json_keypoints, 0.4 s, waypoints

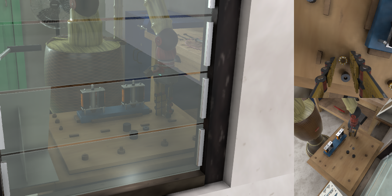R 562 136 36, 0 1 -100, -98 -20 -1, 32. Base. Camera 1772 -566 596, -83 43 -34, 45 89 2
{"arm": {"points": [562.0, 134.8, 156.3, 587.7, 141.7, 36.5, 536.9, 131.3, 36.2]}, "base": [0.0, 0.0, 0.000]}

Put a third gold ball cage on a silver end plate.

{"arm": {"points": [562.4, 134.5, 156.3, 572.6, 138.2, 36.4, 552.9, 134.2, 36.2]}, "base": [0.0, -0.3, -0.001]}
